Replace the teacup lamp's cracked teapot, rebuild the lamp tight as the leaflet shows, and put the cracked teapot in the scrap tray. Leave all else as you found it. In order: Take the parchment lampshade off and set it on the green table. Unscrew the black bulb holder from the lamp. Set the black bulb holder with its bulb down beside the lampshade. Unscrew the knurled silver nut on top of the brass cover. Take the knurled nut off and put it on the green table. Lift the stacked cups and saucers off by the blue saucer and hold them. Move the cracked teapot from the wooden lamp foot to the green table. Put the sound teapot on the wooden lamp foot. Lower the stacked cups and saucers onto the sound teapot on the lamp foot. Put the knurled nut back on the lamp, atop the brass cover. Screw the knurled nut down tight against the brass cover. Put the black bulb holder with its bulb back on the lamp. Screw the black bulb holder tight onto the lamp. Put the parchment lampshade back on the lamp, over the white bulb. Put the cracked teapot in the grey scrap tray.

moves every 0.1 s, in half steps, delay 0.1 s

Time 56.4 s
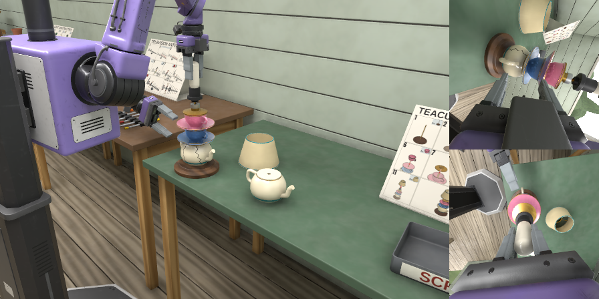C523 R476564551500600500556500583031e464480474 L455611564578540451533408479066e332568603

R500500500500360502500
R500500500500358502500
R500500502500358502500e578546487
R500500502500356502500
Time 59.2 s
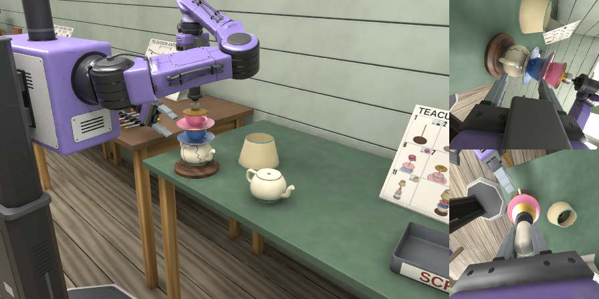C523 R476563551500600500571500571031e509536479 L456611564578540451534408479066e332568603

hold
hold
R500482500
R506468499500508500500
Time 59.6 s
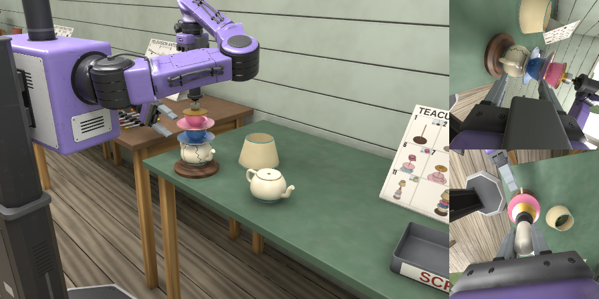C523 R476563551500600500570500571031e509535479 L456611564578540451534408479066e332568603

R531474492500540500500
R562494485500576500500
R585518478500602500500e511494445
R596530475500612500500e511504445
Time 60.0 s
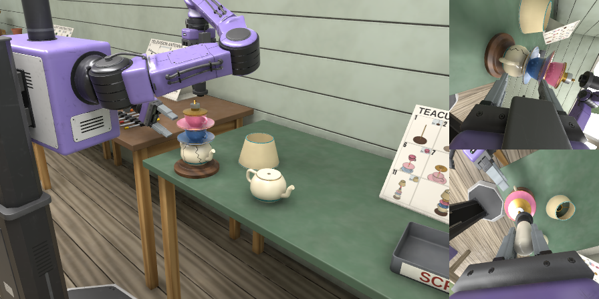C523 R485561549500600500592500540031e510532473 L455611564578540451533408479066e332568603

R598540475500616500500e511512445
R597546477500618498500
R595556477500618498500
R595564477500616498500
